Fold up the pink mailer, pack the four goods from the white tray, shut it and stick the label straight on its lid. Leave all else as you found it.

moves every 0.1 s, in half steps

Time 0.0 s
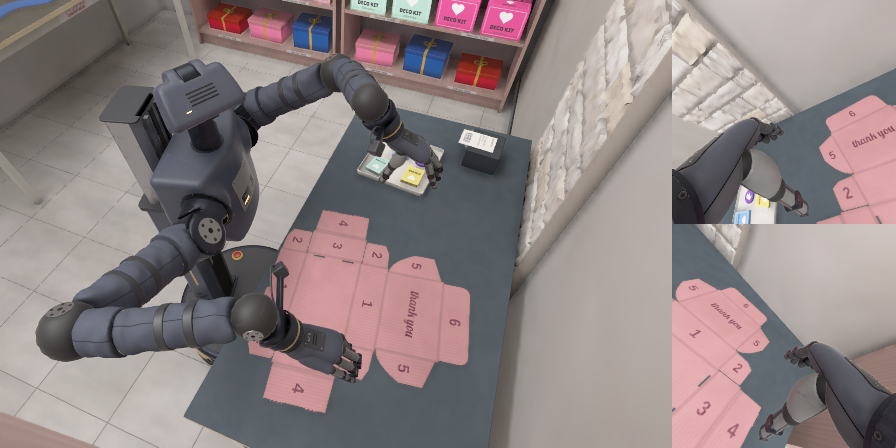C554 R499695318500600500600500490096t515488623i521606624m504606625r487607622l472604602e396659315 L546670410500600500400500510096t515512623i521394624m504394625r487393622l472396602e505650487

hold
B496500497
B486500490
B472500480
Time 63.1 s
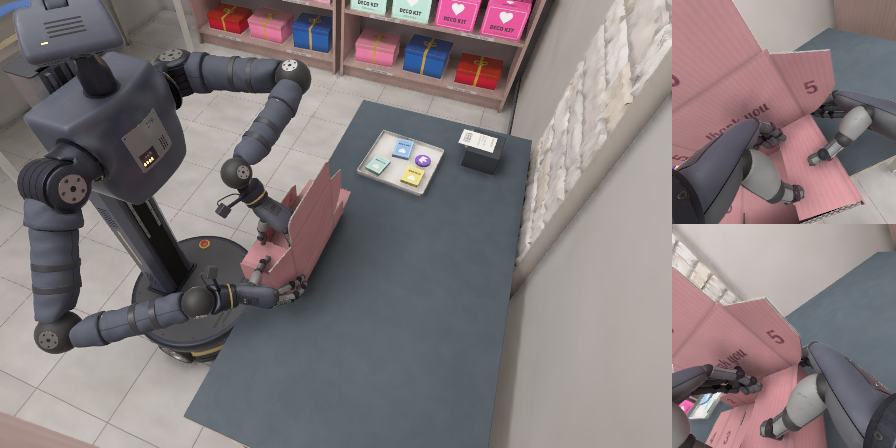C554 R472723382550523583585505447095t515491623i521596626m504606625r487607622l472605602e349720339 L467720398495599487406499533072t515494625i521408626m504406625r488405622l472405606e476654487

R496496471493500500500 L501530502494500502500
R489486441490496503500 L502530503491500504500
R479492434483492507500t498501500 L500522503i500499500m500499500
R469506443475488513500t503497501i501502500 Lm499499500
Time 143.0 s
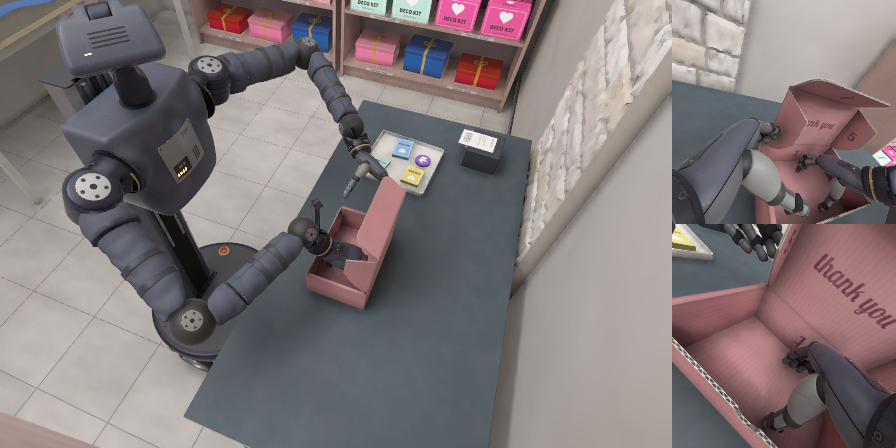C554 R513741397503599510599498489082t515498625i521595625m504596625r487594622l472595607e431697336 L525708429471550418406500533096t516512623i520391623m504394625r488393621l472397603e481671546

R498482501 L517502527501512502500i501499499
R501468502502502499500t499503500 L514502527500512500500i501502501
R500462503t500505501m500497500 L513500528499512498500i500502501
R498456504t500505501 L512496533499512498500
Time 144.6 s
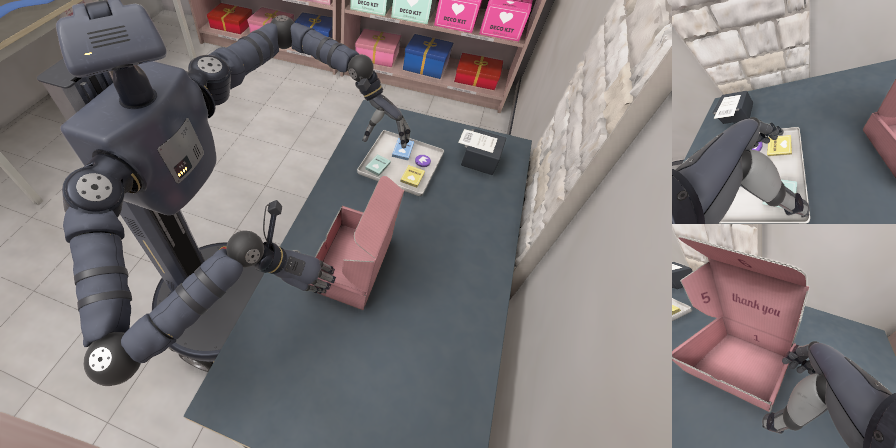C554 R490711377511589545593507463081t515499624i521595625m504595625r487594622l472595607e402687313 L542707489490593464401495514096t516512623i521394624m504394626r488393621l473398604e462663563

R515472467522540506500 L521502571542484490500
R515472469522540506500 L519502570542482490500
R515472469524540505500 L519502570540482491500
R515472469524540505500 L520502565537484490500
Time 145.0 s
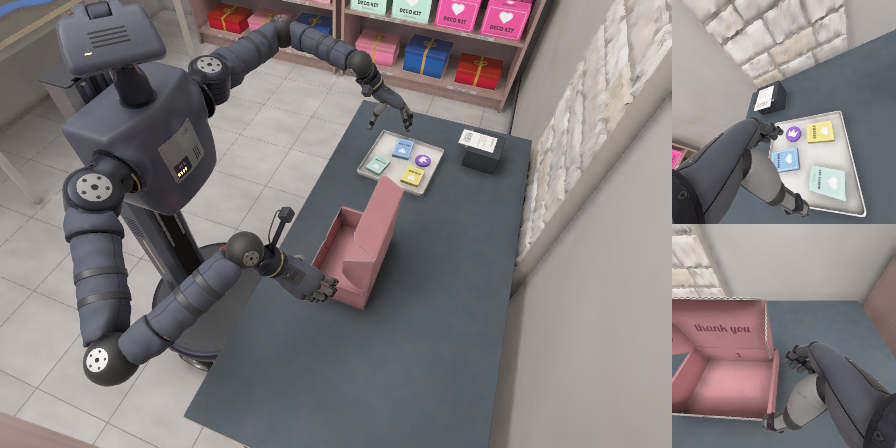C554 R494704370523580555577520439081t515499624i521595625m504595625r487594622l472595607e402687313 L547708506500600493400500499096t516512623i521394624m504394626r488393621l473398604e462663563

R515472469521538505500 L514502539523492494500
R515472472521538505500 L504502512509498499500
R515470472522540506500
R515472472522540506500e512490499
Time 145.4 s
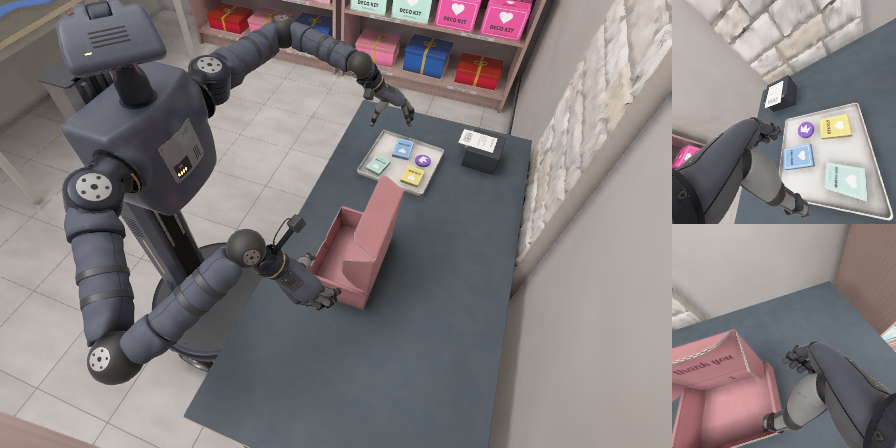C554 R498698365535573559558532425081t515499624i521595625m504595625r487594622l472595607e404686314 L548708509502600500400502497096t516512623i521394624m504394626r488393621l473398604e462663563

R513472471524540505500
R513472471524540505500
R515472472521540505500
R515472472521540505500
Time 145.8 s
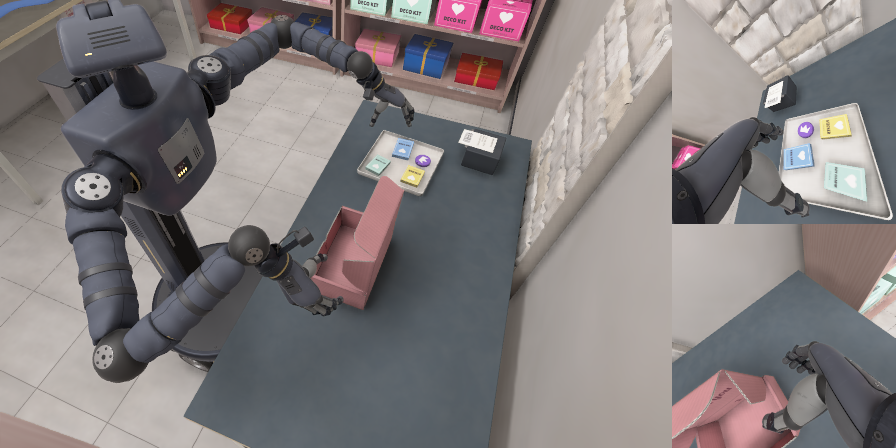C554 R502691358552564557529549418081t515499624i521595625m504595625r487594622l472595607e407684314 L548708509502600500400502497096t516512623i521394624m504394626r488393621l473398603e462663563

R515472472522538506500
R516470474524538505500
R514470475524540505500
R512474476521538505500
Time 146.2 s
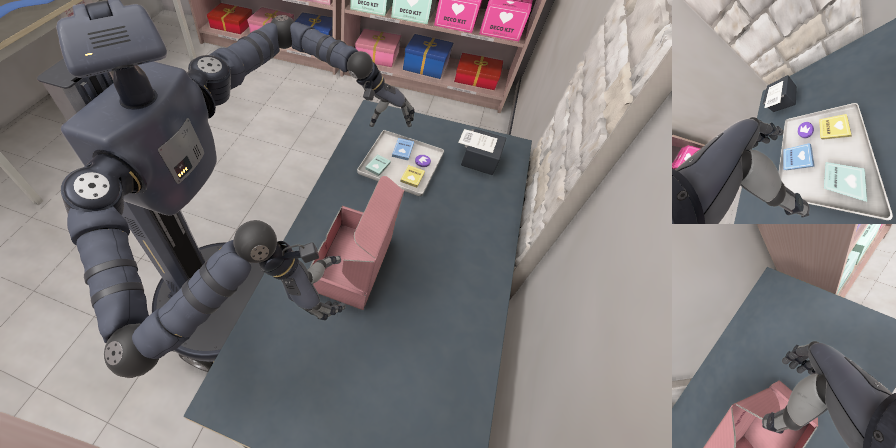C554 R505684352565557550503564424081t515499624i521595625m504595625r487594622l472595607e412683316 L548708509502600500400502497096t516512623i521394624m504394626r488393621l473398603e462663563

R508484484512522503500
hold
hold
hold
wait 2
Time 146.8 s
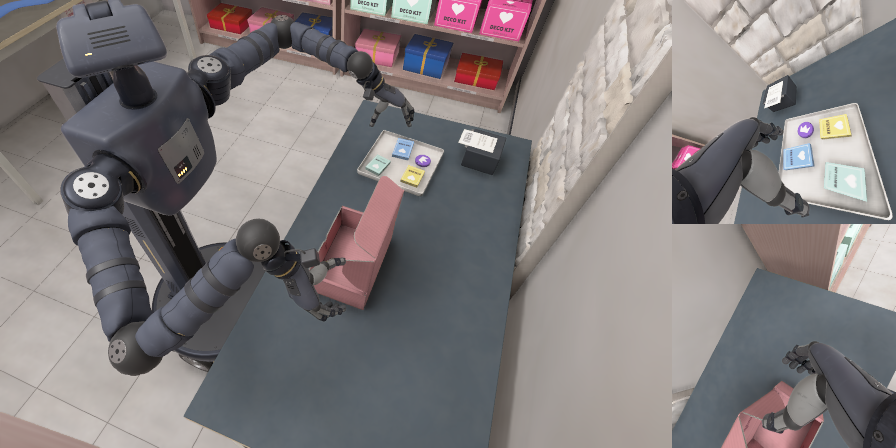C554 R506683350568556548497567426081t515499624i521595625m504595625r487594622l472595607e414682316 L548708509502600500400502497096t516512623i521394624m504394626r488393621l473398603e462663563

L497498502
L496498501
hold
hold
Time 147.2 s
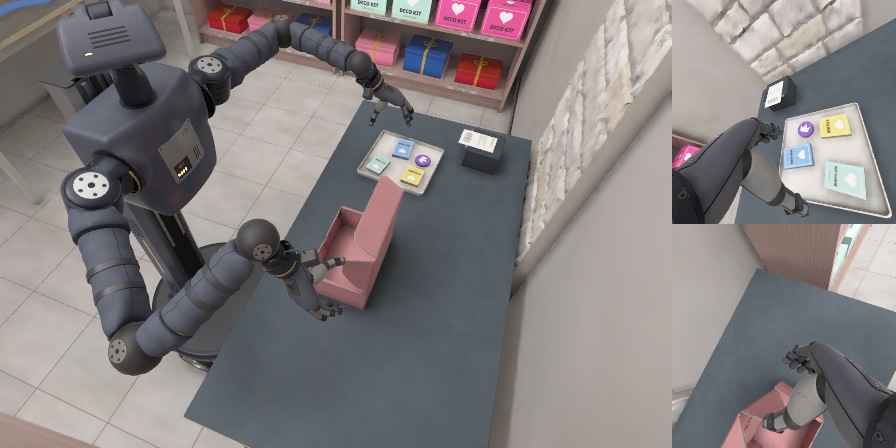C554 R506683350568556548497567426081t515499624i521595625m504595625r487594622l472595607e414682316 L547708509502600500400502497096t516512623i521394624m504394626r488393621l473397603e462663563

R500500500500502500500 L500500500
hold
hold
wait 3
Li501500500r500508501l499500500
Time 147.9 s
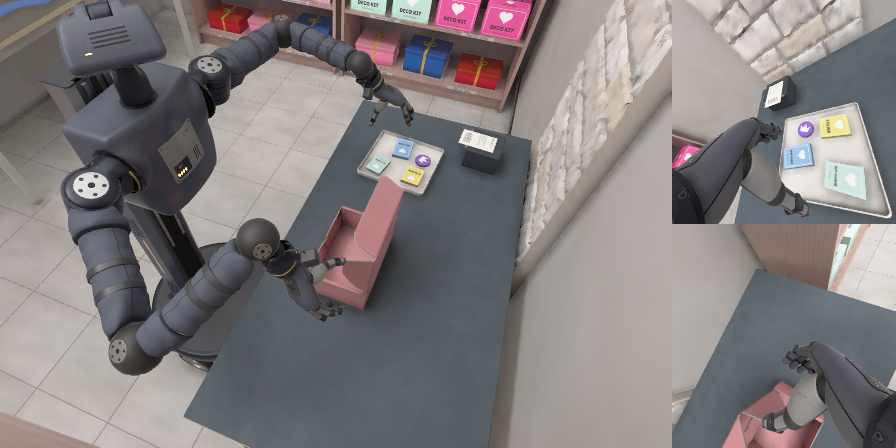C554 R506683350568556547497567426081t515499624i521595625m504595625r487594622l472595607e414682317 L548708509502600500400502497096t516512623i521394624m504394626r488393622l472397603e462663563

Li502500500m501500500r500538497l501520506
Li503500500m502500500r501563471l505551498
Lr502554450l507561471
Lr502527454l505540452
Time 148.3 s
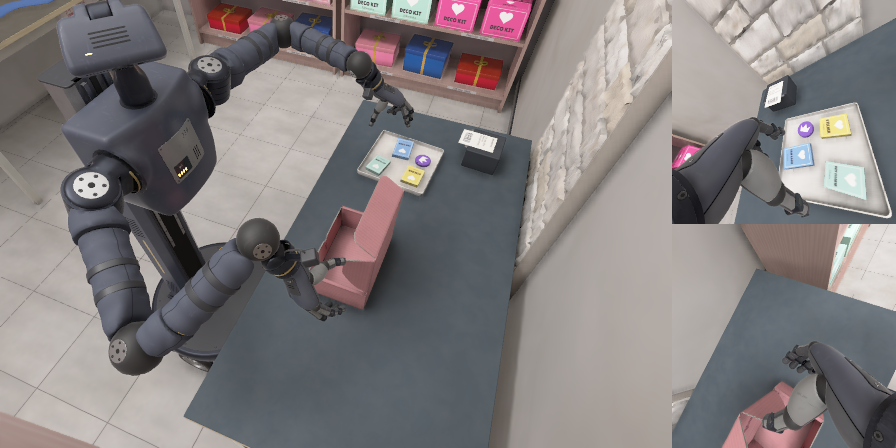C554 R506683350568556547497567426081t515499624i521595625m504595625r487594622l472595607e414682317 L548708509502600500400502497096t516512623i523396625m506394626r489456594l477448600e462663563

Lr500505476l502513461
Lr501500494l500500482
Lr500500498l501500497
Lr501500498l500500498
Lr500500498
Lr500500498
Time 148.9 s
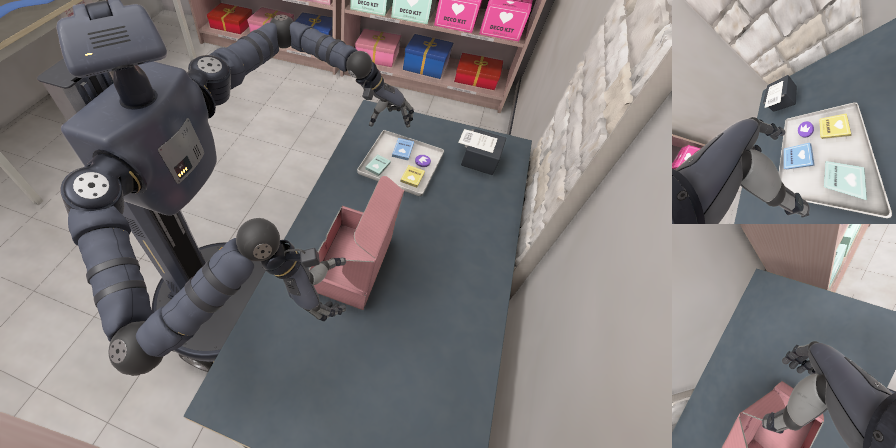C554 R506683350568556547497567426081t515499624i521595625m504595625r487594622l472595607e414682317 L548708509502600500400502497096t516512623i524396625m506394626r490461568l479462560e462663563

Lr500500498l500499500
hold
hold
Lr500499499
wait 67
L520526510500514500500t499494502i500502501m500502500
L542552521500526500500t499489502i500511501m500511500
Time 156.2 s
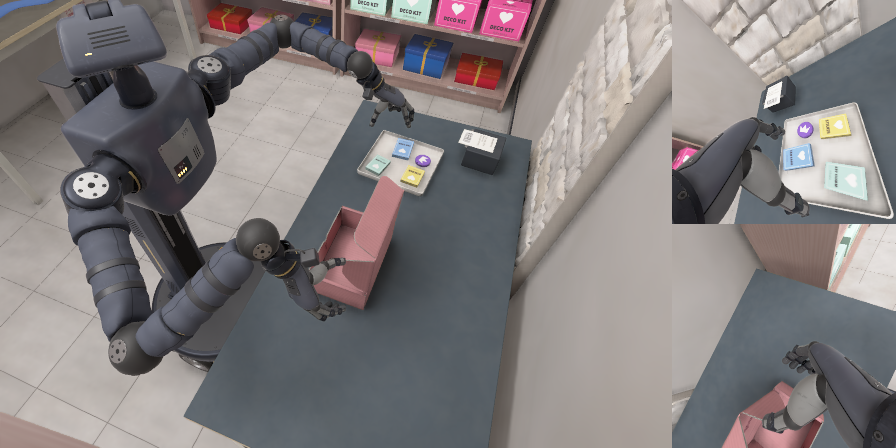C554 R506683350568556547497567426081t515499624i521595625m504595625r487594622l472595607e414682317 L549710510502600500400502501096t516511623i524396625m506394626r490460566l479461560e462663563

L552564527500530500500m500511499
L552564527499532498500t500495500i500503499m500510499
L549562524499532498500t500497499i500502499m500504500e527510483
Re498496497 L545556522500528497500t500498500i500501500
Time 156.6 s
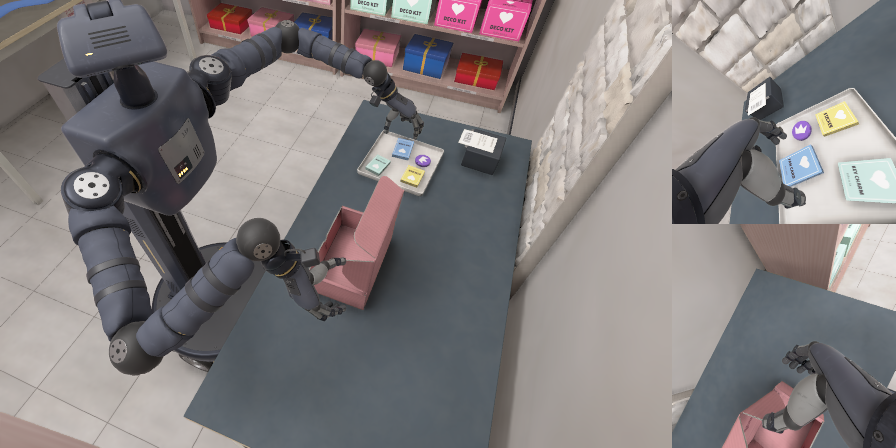C554 R506683350568556547497567426081t515499624i521595625m504595625r487594622l472595607e414682317 L560724516501600499403501525080t515501624i524405625m506407625r490460566l479461560e466666560

L532532514500516497500t500487501i500508501m500507500r500500498l500500498
Lt500499500i500501500m500501500r500500499l500500499
Lm500499500
Lr500500501
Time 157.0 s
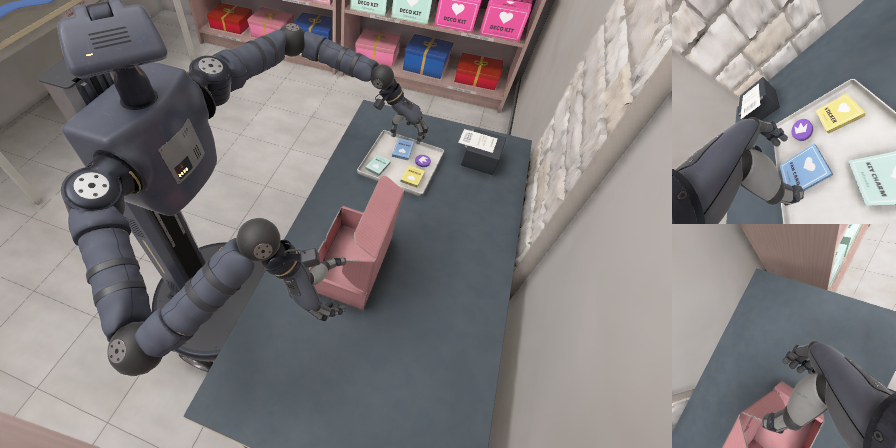C554 R506683350568556547497567426081t515499624i521595625m504595625r487594622l472595607e414682316 L564728518502600499405502532073t515497625i524409626m506409625r490460565l478461559e469667559

Ll501500501
L500500500500502500500
L498518501
L498546501
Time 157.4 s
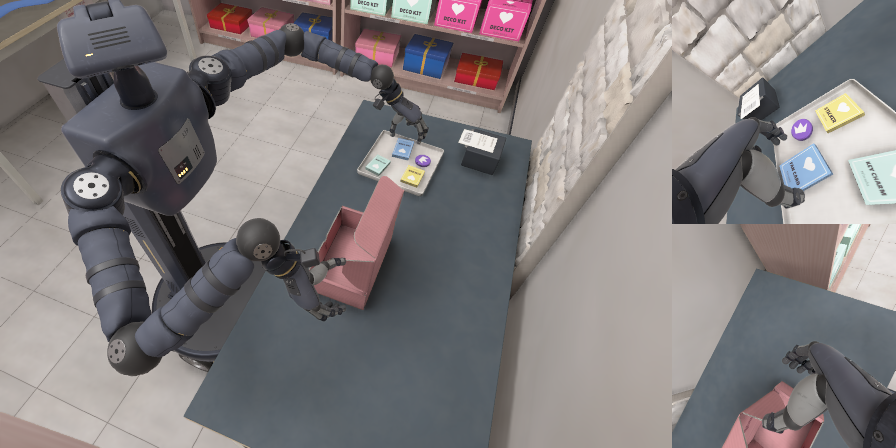C554 R506683350568556547497567426081t515499624i521595625m504595625r487594622l472595607e414682316 L564728518503600499405503532076t515499624i524408625m506407625r490460566l479461560e468667559

L498556501
L500544500
L499530498
L499524498
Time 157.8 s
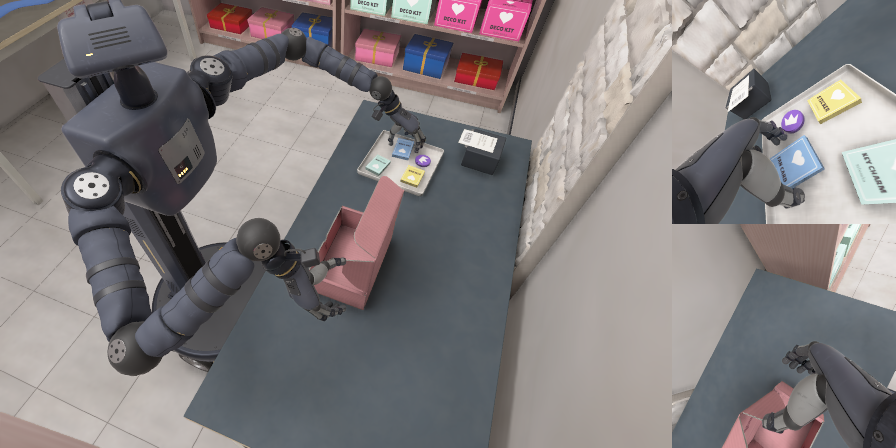C554 R506683350568556547497567426081t515499624i521595625m504595625r487594622l472595607e414682316 L564739518502600499405502533076t515499624i524408625m506407625r490460566l479461560e470670557

L498518501
hold
L498506501
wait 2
Lt500494500i500505500m500505500
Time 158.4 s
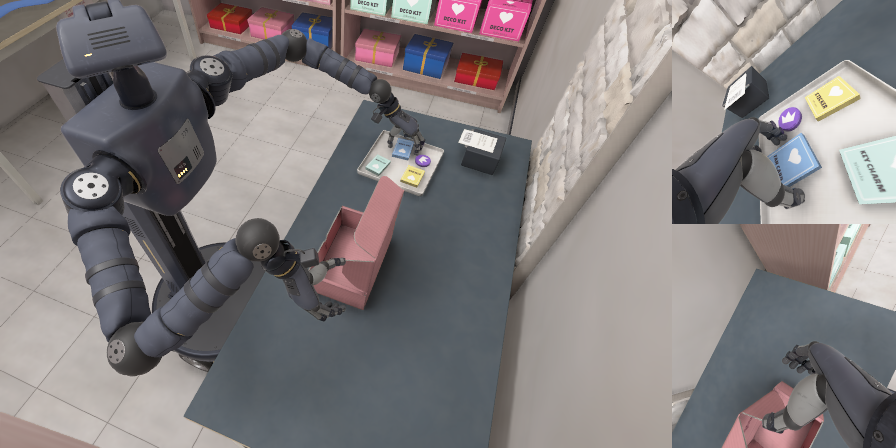C554 R506683350568556547497567426081t515499624i521595625m504595625r487594622l472595607e414682316 L564741518502600499405502532076t515499624i524408625m506407625r490460566l479461560e470671557

hold
L500504500500500500500t500494500i500505500m500505500
Lt500493500i500505500m500505500
Lt500493500i500505500m500505500
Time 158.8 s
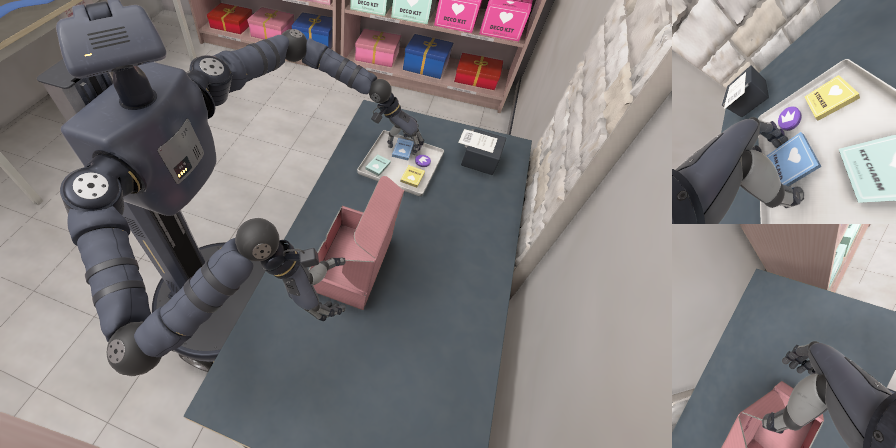C554 R506683350568556547497567426081t515499624i521595625m504595625r487594622l472595607e414682316 L564741518501600499405502532068t515497624i524414625m506413625r490460566l479461560e470671557

Lt500493500i500505500m500505500
Lt500493500i500505500m500505500
Lt500493501i500505500m500505500
Lt500493501i500505500m500505500
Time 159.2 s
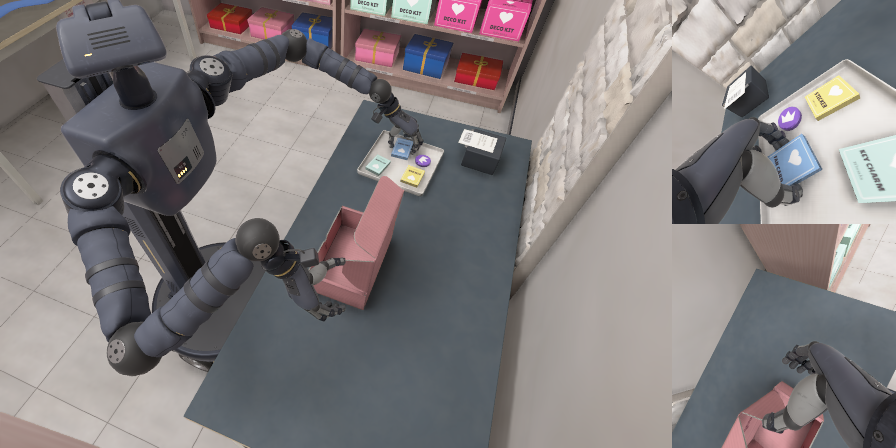C554 R506683350568556547497567426081t515499624i521595625m504595625r487594622l472595607e414682316 L564741518502600499405502532058t515493624i524420625m506420625r490460566l479461560e470671557

Li500505500m500505500
Lt500497500i500501500m500501500
Lt501493500i500502500m500502500r500500498l500500498
Li500501500r500500497
Lt501492500i500502500l500500497
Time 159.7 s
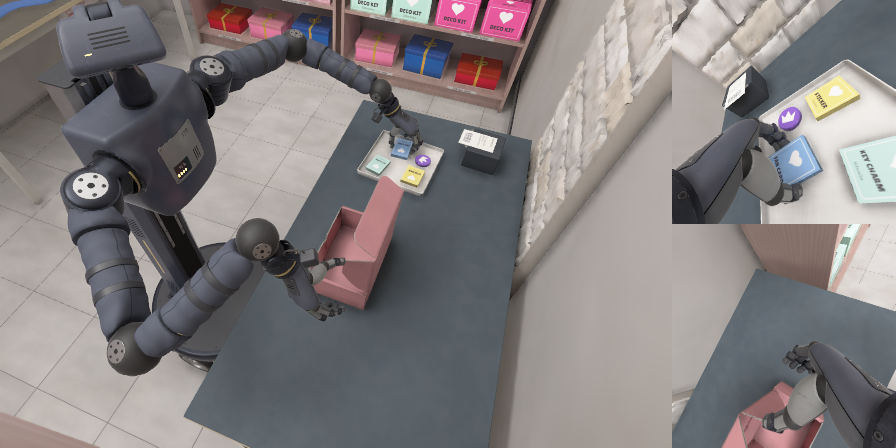C554 R506683350568556547497567426081t515499624i521595625m504595625r487594622l472595607e414682316 L564741518502600499405502532055t515492624i524422626m506422626r490460565l479461558e470671557

Lm500502499r500500497
Lr500500497l500500498
Lr500500497l500500498
L500502500
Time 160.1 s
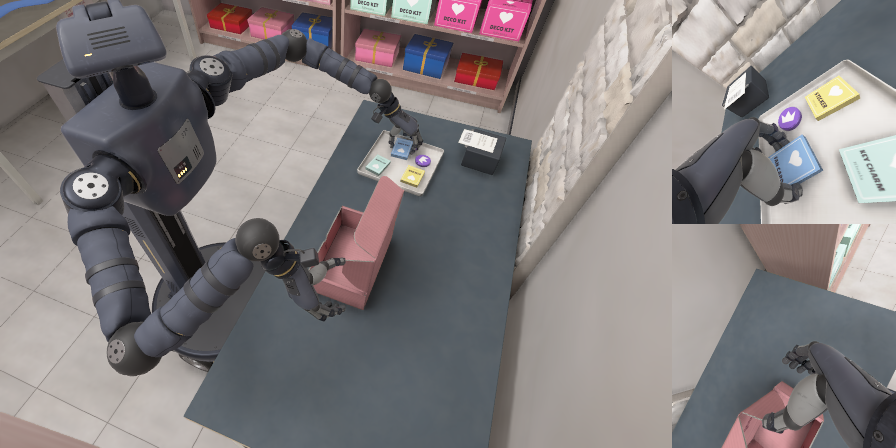C554 R506683350568556547497567426081t515499624i521595625m504595625r487594622l472595607e414682316 L564741518501600499405502532055t515492624i524422626m506422625r490460561l479460555e470671557

L500494500r500499498l500499498
L503478500
L503460500
L500436500
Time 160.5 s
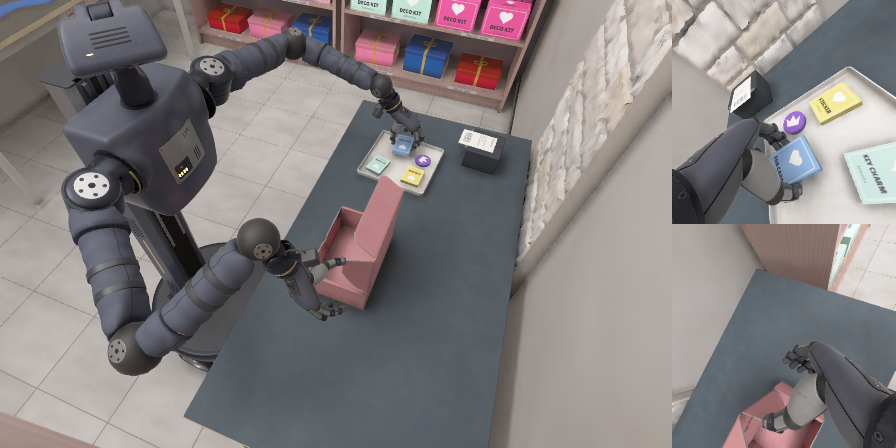C554 R506683350568556547497567426081t515499624i521595625m504595625r487594622l472595607e414682316 L564735518502600499405502532055t515491624i524422626m506421625r491459559l479459554e469670558

L497412500
L489406485
L474418464
L461444442498502501500
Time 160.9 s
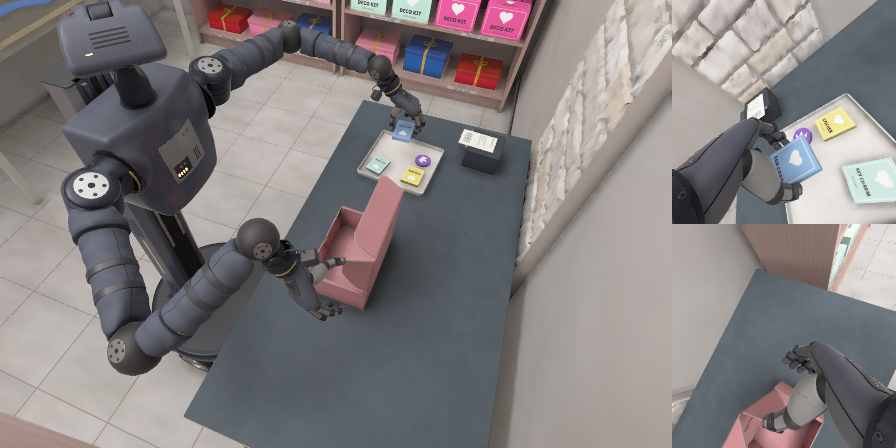C554 R506683350568556547497567426081t515499624i521595625m504595625r487594622l472595607e414682316 L560717512502600499405502533055t515491624i524421626m506421625r491459559l479459554e467666560

L449476426497502502500
L442496416497502502500
L440502413497502502500
L440500413497502502500e511498492
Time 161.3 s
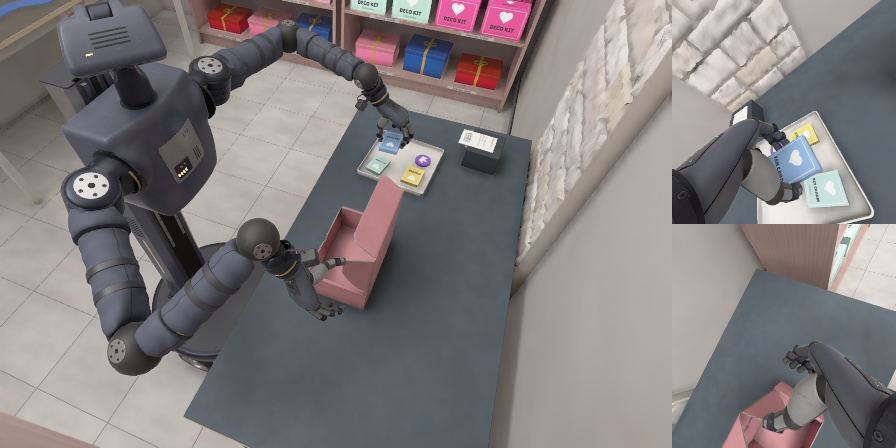C554 R506683350568556547497567426081t515499624i521595625m504595625r487594622l472595607e414682316 L549715497501600497406502534055t515491624i524421626m506421625r491459559l479459554e466665560

L440500413497502502500t500493500i500504500m500503500r499499500e515498489
L439500416497502502500e518500487
L439502416498502504500
L441500414497502502500
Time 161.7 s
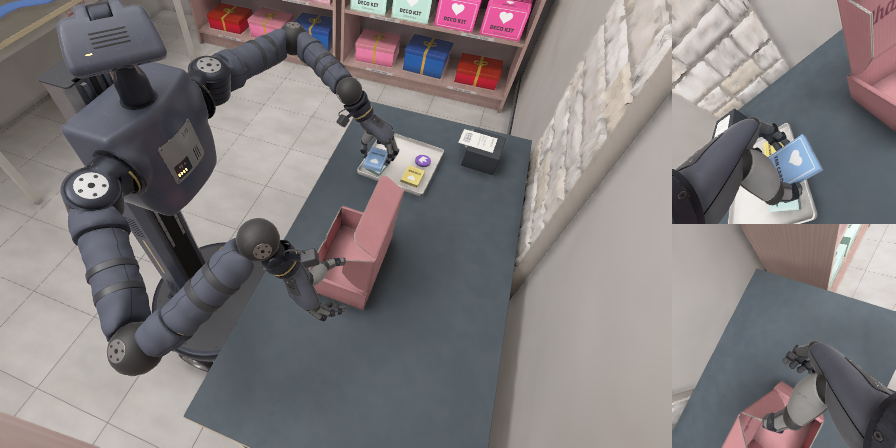C554 R506683350568556547497567426081t515499624i521595625m504595625r487594622l472595607e414682316 L536715478500600495406501535054t515491625i524422626m506421626r490458559l478459554e470665557

L440500413495502504500
L440500413
L440500413497502502500
L440500413497502502500
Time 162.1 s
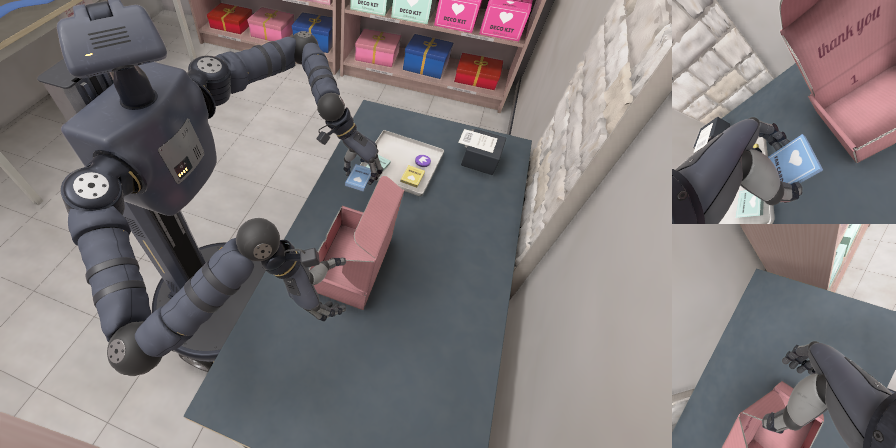C554 R506683350568556547497567426081t515499624i521595625m504595625r487594622l472595607e414682316 L521715456498600492407501536054t515491625i524422626m506421626r490458559l478459554e479668549

L441500414498502504500
L442502413e550512429
L446502411500502500500e551512414
L452502406503502498500e552512398
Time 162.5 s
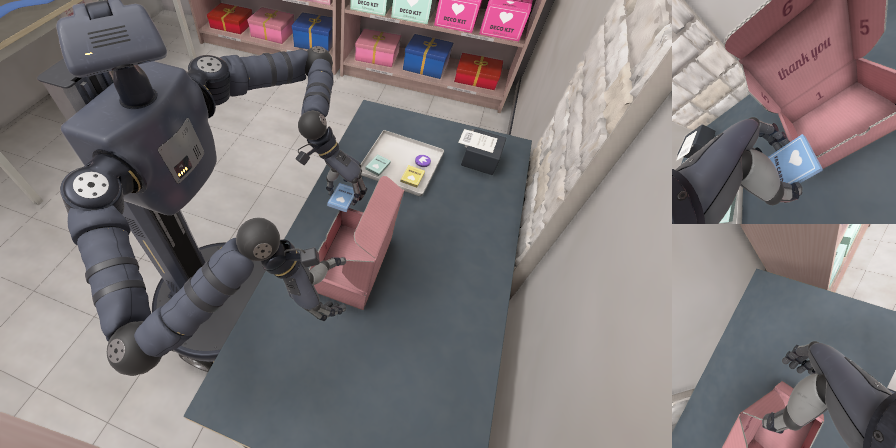C554 R506683350568556547497567426081t515499624i521595625m504595625r487594622l472595607e414681316 L509716436497600492407500537054t515491625i524422626m506421626r490458559l478459554e490672534

L460506400506500495500e551510379
L471506398510500493500
L480506396510500493500
L497504396506500495500
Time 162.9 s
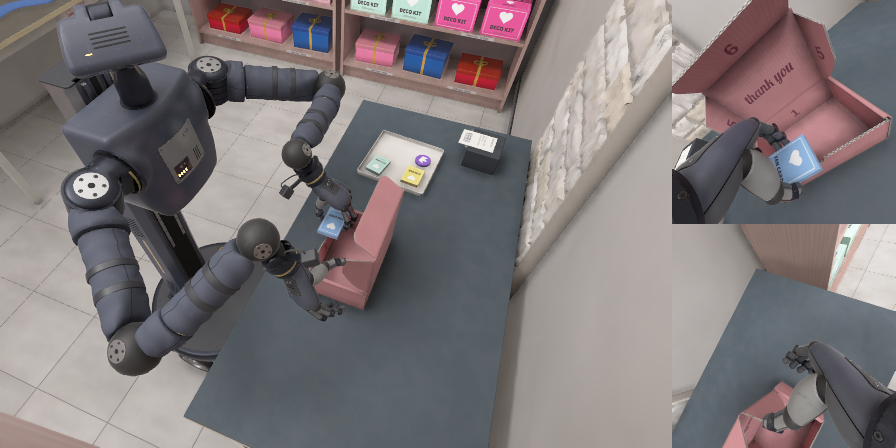C554 R506683350568556547497567426081t515499624i521595625m504595625r487594622l472595607e414682316 L504717414501600499407502537054t515491625i524422626m506421626r490458559l478459554e499674506

L515506398
L526506400e501498406
L530506402e495496407
L524504424e494496433
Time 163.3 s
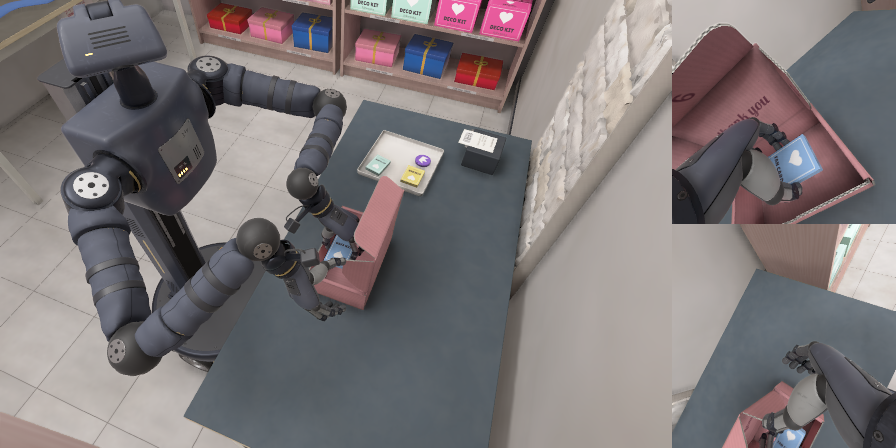C554 R506683350568556547497567426081t515499624i521595625m504595625r487594622l472595607e414681316 L509719392501600500407501537054t515491625i524422626m506421626r490458559l478459554e500674484

L513502463
hold
hold
hold
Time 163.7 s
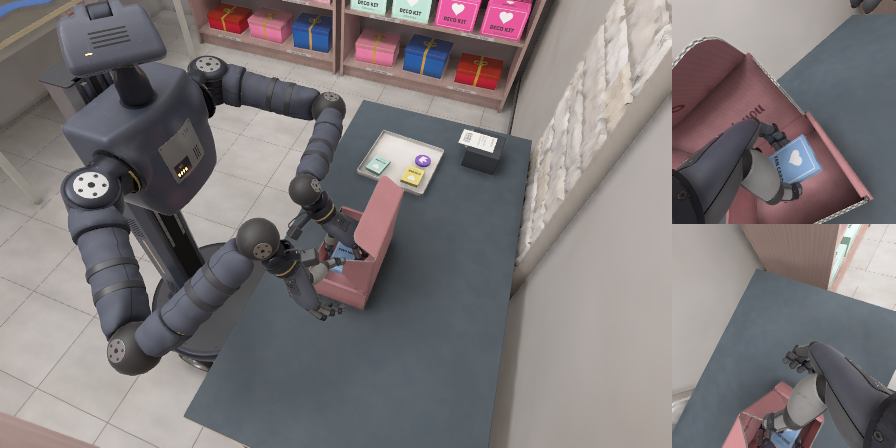C554 R506683350568556547497567426081t515499624i521595625m504595625r487594622l472595607e414681316 L510719390502600499407502537054t515491625i524422626m506421626r490458559l478459554e499674480

hold
L502536499
L504572499
L506588501
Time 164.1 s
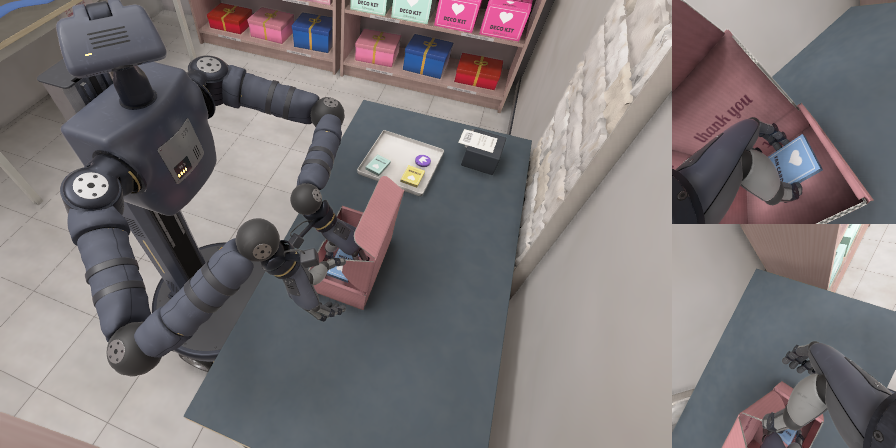C554 R506683350568556547497567426081t515499624i521595625m504595625r487594622l472595607e414682316 L511726390501600499407502537054t515491625i524422626m506421626r490458559l478459554e498678480

L506582501499500498500
L501556502e493526500
L500530500e497508500
L500518500
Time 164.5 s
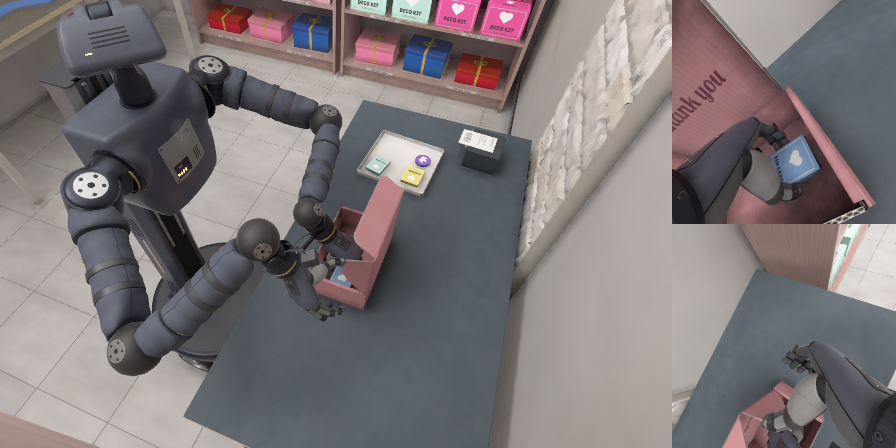C554 R506683350568556547497567426081t515499624i521595625m504595625r487594622l472595607e414681316 L511740390502600499407502537054t515491625i524422626m506421626r490458559l478459554e497684480

L500516500
L500510500
hold
hold
Lt500497500i499502500m500502500
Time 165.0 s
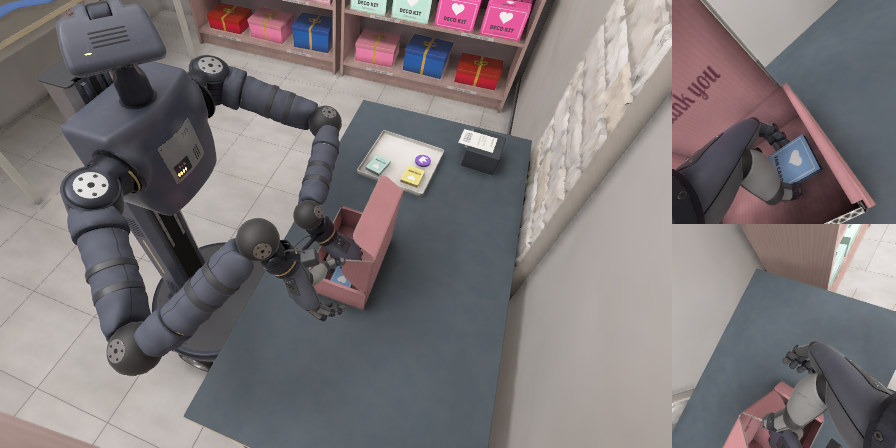C554 R506683350568556547497567426081t515499624i521595625m504595625r487594622l472595607e414681316 L511741390502600499407502537054t515491625i524422626m506421626r490458559l478459554e497685480

Lt501500500i500501500m500501500
L500500500t500502500i500498500m500498500
Lt500503500i500497500m500497500
Lt500504500i500496500m500496500
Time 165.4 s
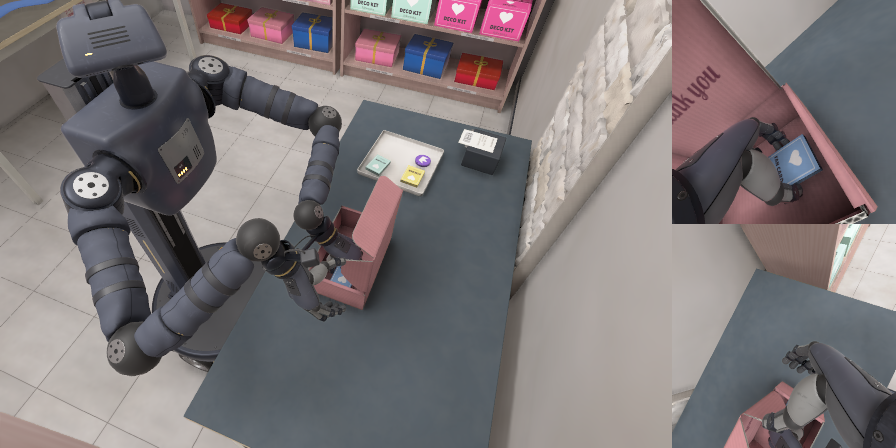C554 R506683350568556547497567426081t515499624i521595625m504595625r487594622l472595607e414681316 L512741390502600499407502537058t515493624i524420626m506419626r490458559l478459554e497685480

L498500501t500508500i500489500m500490500r500500502l500500501
Lt500509500r500502503l500500502
Lt500505500r500502503l500500503
Lt500500499i500498499r500502503l500500502
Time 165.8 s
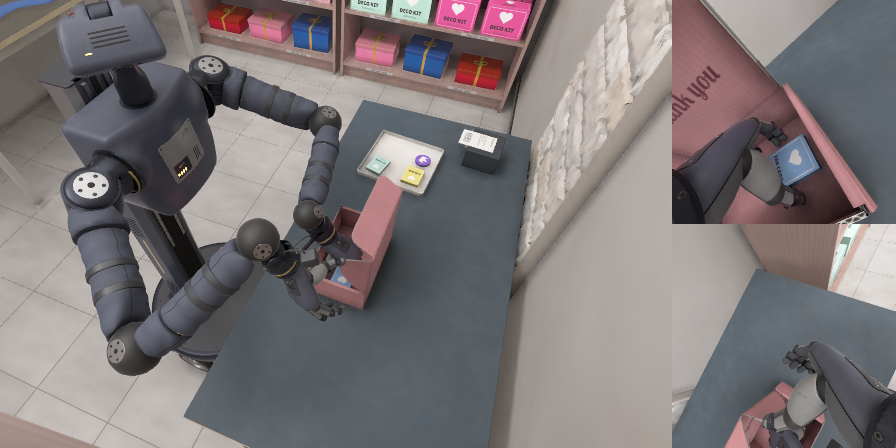C554 R506683350568556547497567426081t515499624i521595625m504595625r487594622l472595607e414681316 L511741390502600499407502537076t515501624i524409626m506410626r490460563l478460556e497685480

Lt500496500r500500502l500500502
Lr500500502
Lr500500502l500500501
Lr500500502l501500501
L500498500t500499500
L500492500r500499501
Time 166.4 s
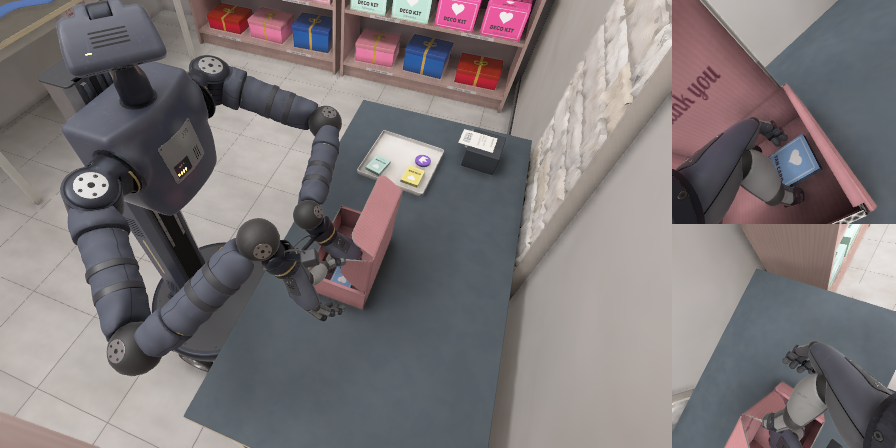C554 R506683350568556547497567426081t515499624i521595625m504595625r487594622l472595607e414681316 L511741390502600499407502537073t515498624i524409625m506410626r490460566l479460558e497685480

L500488500l500501501
L500474500
L500454500
L500434500
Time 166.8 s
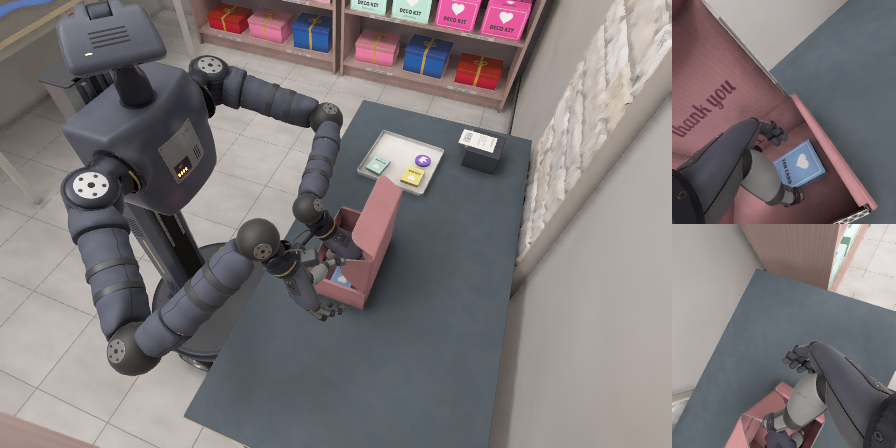C554 R506683350568556547497567426081t515499624i521595625m504595625r487594622l472595607e414681316 L511733390502600499407502537073t515497624i524409625m506410626r490460566l478461559e497683481

L500422500e510456497
L500434500
L498468501
L500492500
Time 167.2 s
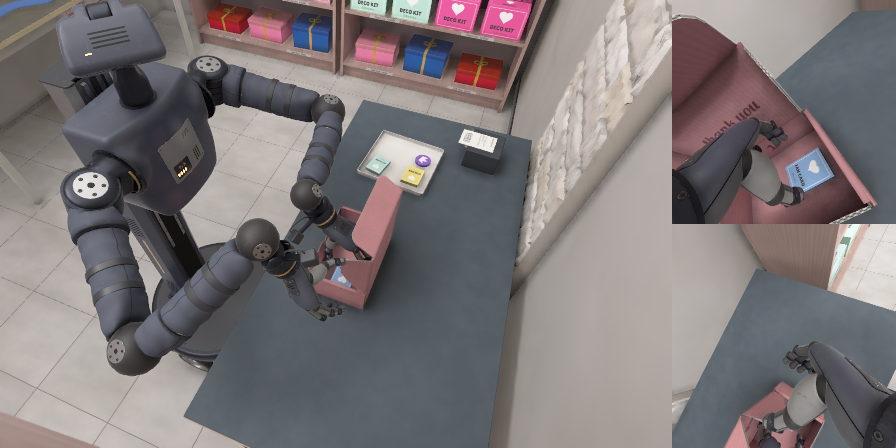C554 R506683350568556547497567426081t515499624i521595625m504595625r487594622l472595607e414681316 L511723390502600499407502537073t515497624i524409625m506410626r490460566l478461559e499676480

hold
hold
L486484535
L471468570
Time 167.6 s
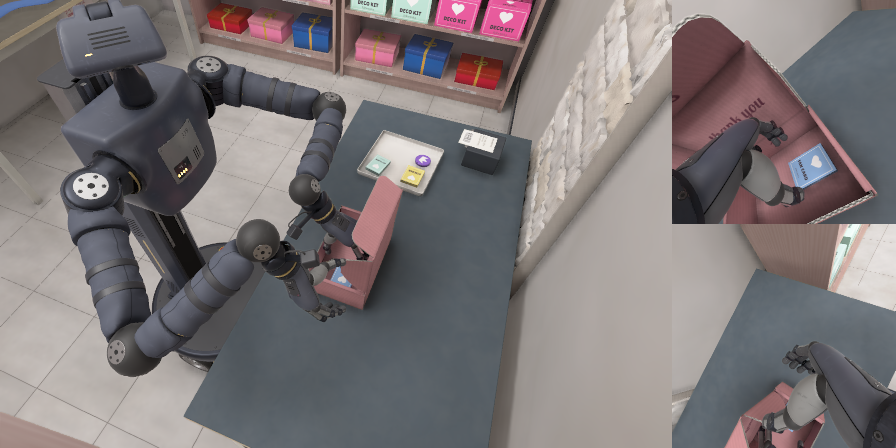C554 R506683350568556547497567426081t515499624i521595625m504595625r487594622l472595607e414681316 L509720395502600499407503537073t515497624i524409625m506410626r490460566l478461559e499675483

L468472592
L470486603e502492592
L482494609498500504500e494492608
L497494608496500505500
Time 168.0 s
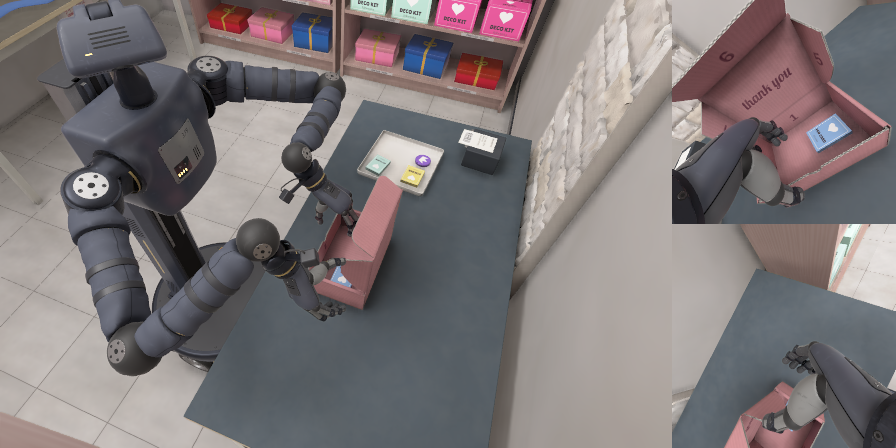C554 R506683350568556547497567426081t515499624i521595625m504595625r487594622l472595607e414682316 L505717414502600498407503537073t515497624i524409625m506410626r490460566l478461559e500674503

L514494608493500507500
L528494608490500507500
L539494605494504505500
L544496602497506502500e441478614
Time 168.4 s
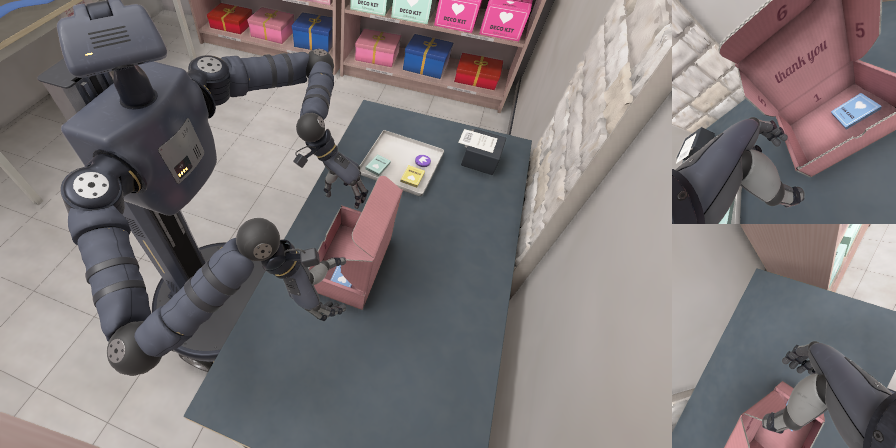C554 R506683350568556547497567426081t515499624i521595625m504595625r487594622l472595607e414681316 L511716440498600492408501539073t515497624i524409625m506410626r490460566l478461559e491673532

L547498596500508500500e439474600
L551500594502510499500
L553502595503510498500
L553500595503510498500
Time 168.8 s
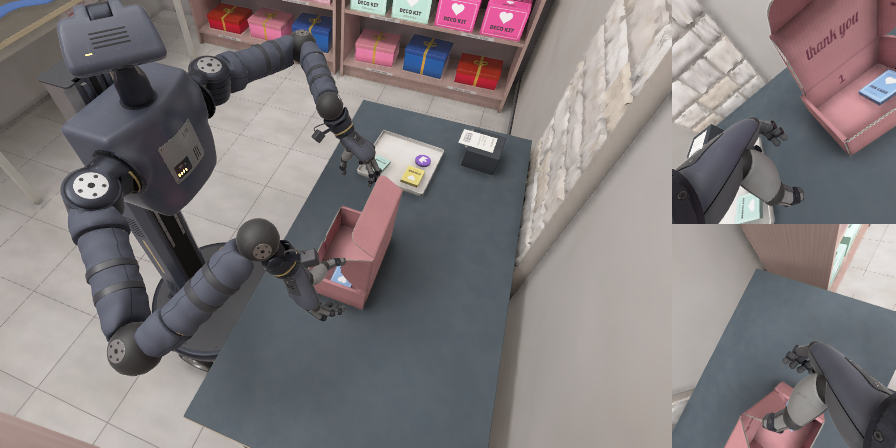C554 R506683350568556547497567426081t515499624i521595625m504595625r487594622l472595607e414682316 L522716461498600493411501545073t515497624i524409625m506410626r490460566l478461559e477668551

L553500595505512496500
L553500595505512496500
L552502593505510496500
L552502593505510496500
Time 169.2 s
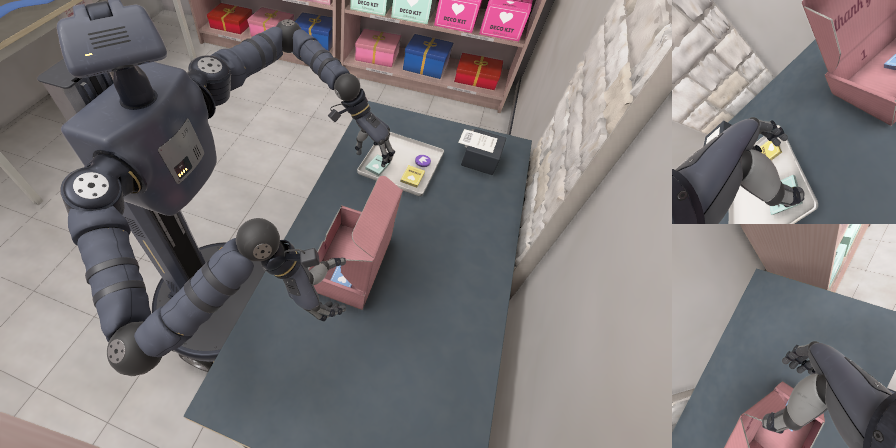C554 R506683350568556547497567426081t515499624i521595625m504595625r487594622l472595607e414682316 L534716482500600497415502552073t515497624i524409625m506410626r490460566l478461559e466665560

L553504595503512498500
L550514590502512496500
L536548563502508496500
L519576533503504498500
